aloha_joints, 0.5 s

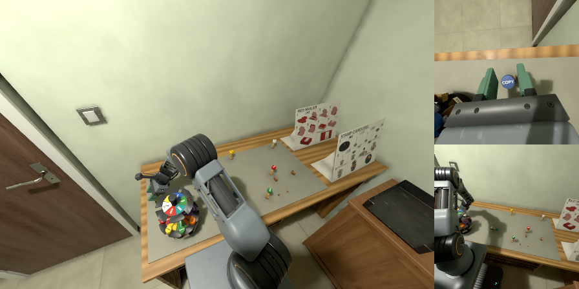R joints -21 48 96 63 45 55, 500 294 85, -7 64 -76, 99 11 1, 38. Torso joints 578. Base. Camera 18 136 764, 70 -27 -66, -37 -93 0
[-0.366, 0.832, 1.669, 1.093, 0.779, 0.955, 0.41, 0.578, 0.000, 0.000, 0.000]

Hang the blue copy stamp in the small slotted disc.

[-0.365, 0.827, 1.672, 1.091, 0.780, 0.957, 0.00, 0.578, 0.000, 0.000, 0.000]
